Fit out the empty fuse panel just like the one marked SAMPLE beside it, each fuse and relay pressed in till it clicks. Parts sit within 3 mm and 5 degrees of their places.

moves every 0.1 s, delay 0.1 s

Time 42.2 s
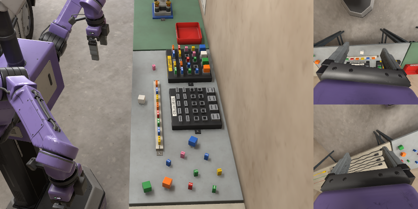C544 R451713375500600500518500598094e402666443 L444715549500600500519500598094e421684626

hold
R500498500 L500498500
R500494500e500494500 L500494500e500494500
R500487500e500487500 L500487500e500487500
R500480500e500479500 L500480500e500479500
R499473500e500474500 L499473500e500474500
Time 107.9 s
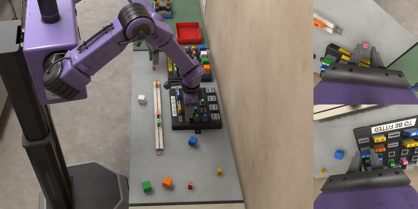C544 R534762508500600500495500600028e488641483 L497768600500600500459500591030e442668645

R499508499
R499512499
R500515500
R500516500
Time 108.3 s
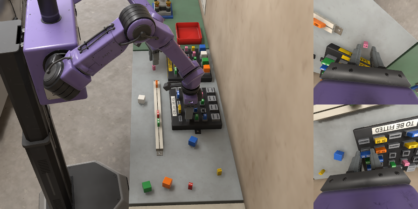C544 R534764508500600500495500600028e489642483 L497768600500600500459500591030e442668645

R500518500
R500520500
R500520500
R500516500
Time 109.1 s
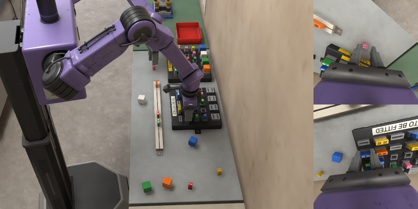C544 R534766508500600500495500600028e490644484 L497768600500600500459500591030e442668645

hold
hold
R500498500
hold
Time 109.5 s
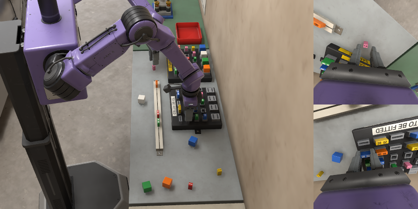C544 R534766508500600500495500600028e490644484 L497768600500600500459500591030e441668645

R500499500500500500510 L500505499500501500500
R500500500500500500507 L499514499500502500500
L499521499
L499522500500502500500
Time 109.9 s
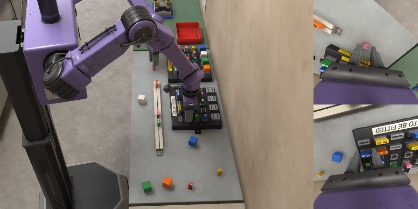C544 R534766508500600500495500600035e490644484 L497771600500600500460500592030e443670644

R500496500 L500517500
R500486500 L500510500
R499475493500497500500 L499505500500500500470
R499468483500491500500 L499502500
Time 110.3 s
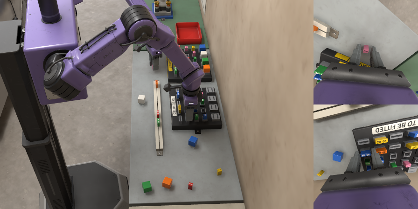C544 R534763508500600500494500600035e489642483 L497775600499600500461500592021e444672643

R499469470500484500500
R500476459500479500500
R500485452500477500495
R500493449500477500500
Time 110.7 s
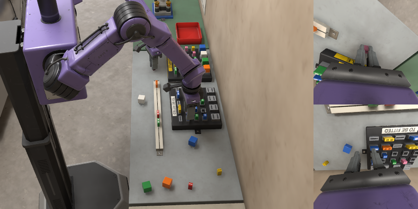C544 R534755499500600500478500597035e486636475 L496775600500600500461500592013e444672643

R500497448500476500500 L501495499500501500500
R499501448500476500500 L501485499
R499502448500476500500 L506472494500503500500
R499505447499476501500e497506454 L513460485500505500500
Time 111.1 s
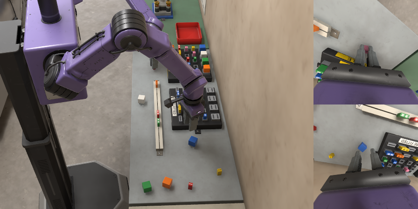C544 R534754480500600500450500586030e485634457 L497772599500600500462500593013e444670644

R499506447499476500500 L524456474500508500500
R500508447499476500500 L533459463500509500500
R500510448500476500500 L541467456500510500500
R500511448500477500500 L545476451500510500500
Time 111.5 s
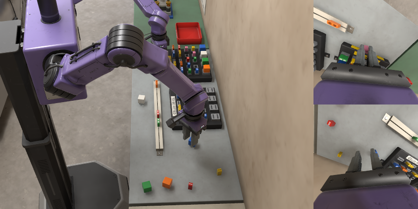C544 R534755465500600500431500572030e484636446 L504760591500600500469500595013e447665640

R500512449500477500500 L547484448500510500500
R500513449499476500500 L548490447499510499500
R499515450499476500500 L548496446499510499500
R499518451499476500500 L548501447499510499500
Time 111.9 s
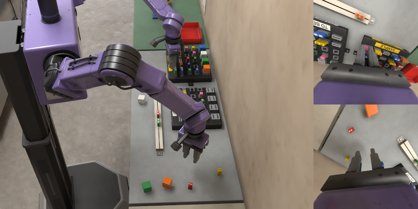C544 R534760446500600500412500548030e481642430 L522754573499600500482500598013e463665622

R499520456500478500500 L548508448500510499500
R499522464500482500500 L546515450500509499500
R500518475500488500500 L539521458500508499500
R500511487 L527524471500506499500
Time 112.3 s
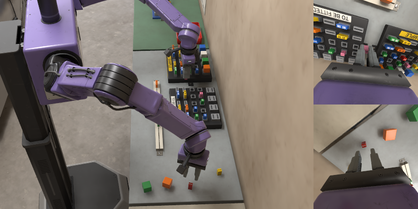C544 R534766434500600500404500529030e479648422 L535757558499600500491500600013e471671607

R500505495499497500500e499506495 L516522484
hold
hold
hold
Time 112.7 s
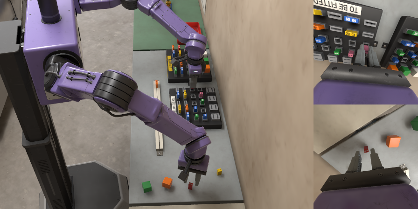C544 R534768432500600500403500525030e479651419 L540763552500600500495500600013e475679595

L500501500
R500500500
hold
L500502501
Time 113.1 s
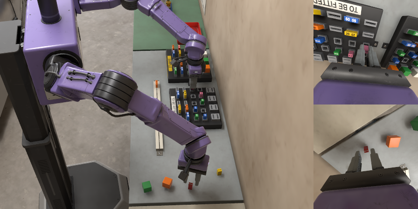C544 R534768432500600499403500526030e479651419 L541764552500600500495500600013e475679595

L500504501
L500507500
L500510500
L500514500
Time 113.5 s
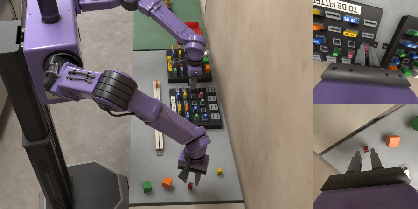C544 R534768432500600499403500526030e479651419 L540765552500600500495500600013e475680595

L500518500
L500517500
L500513500
L500505500
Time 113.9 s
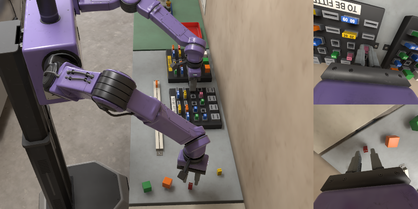C544 R533768432500600499403500526030e479651419 L540767552500600500495500600013e475682594

L500500500
L500499500
hold
hold
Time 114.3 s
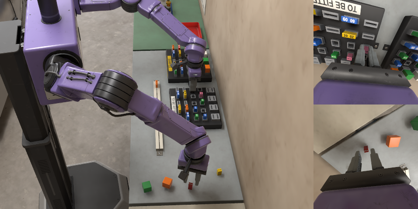C544 R534768432500600499403500526030e479651419 L540767552500600500495500600013e475682594

hold
R499509500500498500500 L500500500500501500510
R499518500500496500500 L500501500500501500508
R499522499
R499520500501497500500 L500500500
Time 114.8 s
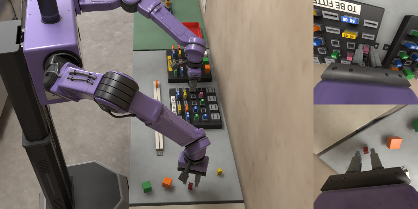C544 R534772432500600499403500523030e480654420 L540767552500600500496500600021e475682594

R499513500 L500491500
R500508500500499500470 L498480499
L491466494
L481458486
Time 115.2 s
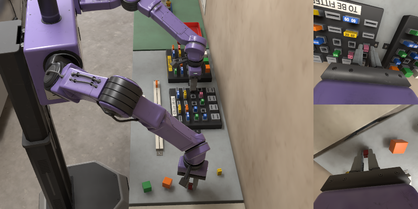C544 R534775432500600500402500521013e481656419 L540764552500600500496500600021e475680595

L469459476
L459466467500500500518
L452476460
R499500500 L449484458
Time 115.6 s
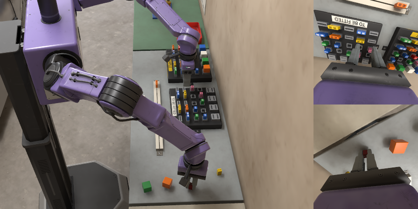C544 R534775432500600500402500521013e482656420 L531752544500600500496500600039e473670598

R500492503500502500500 L447490456e497482493
R500482508500505500500 L445495456e499487489
R502471522500512500500 L445499455e500490485
R503466537500517500500 L444502456e501494482
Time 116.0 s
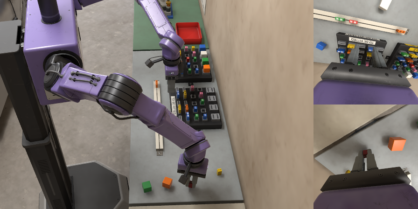C544 R534771434500600500403500526013e481652421 L512748528500600501496499600039e472663596

R504468551500522500500 L445505457e502497477
R505473559500523500500 L446507457e502499475
R506479563500524500500 L448510458e502502473
R506483565500524500500 L451513460e502505471
